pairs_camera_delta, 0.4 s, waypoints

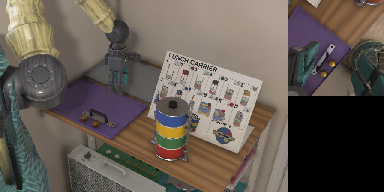R -98 -42 1594, -1 81 59, -22 57 -79, 70. Base. Camera 1985, 2 -81 -59

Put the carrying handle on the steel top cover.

position x=-57 y=+44 z=+73 rotation rx=+0.1 ry=+13.9 rz=+10.6 | base forward=+0 left=+0 turn_left=+0.0
